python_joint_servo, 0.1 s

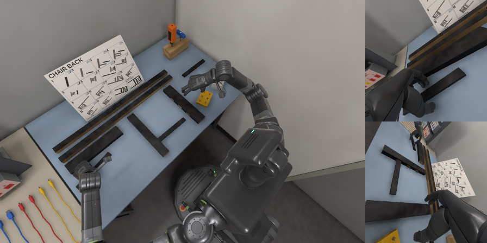R joints 59 51 -25 119 73 -90 -12, 477 -233 153, 22 -14 -97, 57 82 1, 82, tips 15 -2 124, 24 95 126, 6 95 125, -10 40 66, -21 39 59. L joints 80 71 -79 100 56 -57 48, 552 400 15, 1 0 -100, -99 -17 -1, 46, tips 15 -16 125, 23 -78 125, 6 -77 125, -10 -40 66, -21 -39 59. Torso joints 201. Base. Camera 175 234 930, 25 -35 -90, -71 -70 7
right.servo_j([1.033, 0.898, -0.433, 2.085, 1.277, -1.575, -0.204])
right.gripper.move(0.082)
right.move_thumb(0.015, -0.002, 0.124)
right.move_index(0.024, 0.095, 0.126)
right.move_middle(0.006, 0.095, 0.125)
right.move_ring(-0.010, 0.040, 0.066)
right.move_little(-0.021, 0.039, 0.059)
left.servo_j([1.389, 1.235, -1.375, 1.750, 0.976, -0.999, 0.842])
left.gripper.move(0.046)
left.move_thumb(0.015, -0.016, 0.125)
left.move_index(0.023, -0.078, 0.125)
left.move_middle(0.006, -0.077, 0.125)
left.move_ring(-0.010, -0.040, 0.066)
left.move_little(-0.021, -0.039, 0.059)
torso.move(0.201)
base.move(0.000, 0.000, 0.000)

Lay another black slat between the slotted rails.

right.move_index(0.024, 0.096, 0.126)
left.servo_j([1.387, 1.234, -1.376, 1.748, 0.974, -0.997, 0.843])
left.gripper.move(0.035)
left.move_thumb(0.015, -0.022, 0.125)
left.move_index(0.023, -0.073, 0.125)
left.move_middle(0.006, -0.072, 0.125)
